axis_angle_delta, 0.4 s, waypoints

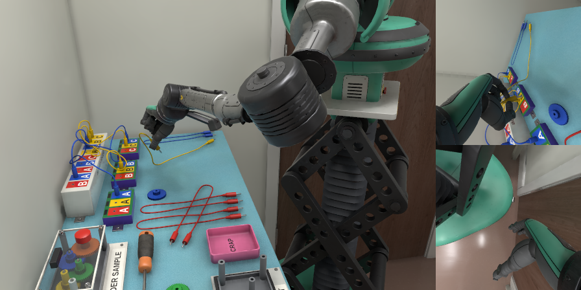R -21 -270 450, -68 -6 -73, 73 -6 -68, 96, tips 15 -12 123, 21 106 124, 4 106 125, -13 107 122, -28 104 102. L 435 261 927, 52 21 -83, -47 88 -7, 1, tips 18 -34 106, 19 -55 108, 7 -45 63, -10 -43 56, -22 -42 51. Base. Camera -103 953 1319, 40 -81 -42, -90 -43 -3

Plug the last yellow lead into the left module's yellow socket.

right position: 0.0 0.0 0.0; thumb: 0.0 0.0 0.0; index: 0.0 0.0 0.0; middle: 0.0 0.0 0.0; ring: 0.0 0.0 0.0
left position: 2.1 11.3 -1.5; rotation: 0.48 -0.88 -0.06 22.3; gripper: 0.0; thumb: 0.0 -0.3 -0.2; index: 0.1 0.7 -0.4; middle: 0.0 0.0 0.1; ring: 0.0 0.1 0.0; little: 0.0 0.0 0.0
base: 0.0 0.0 0.0
